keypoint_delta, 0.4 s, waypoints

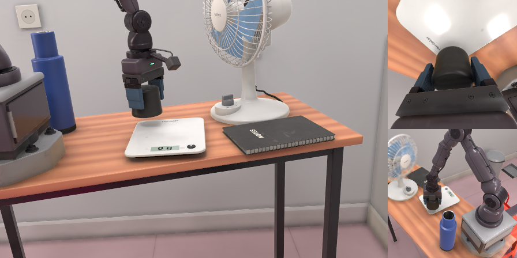R -131 245 906, 0 100 1, -50 0 -87, 72. Camera 330, -2 34 94, 100 7 0

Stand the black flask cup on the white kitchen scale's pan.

R550514462501501493503500502
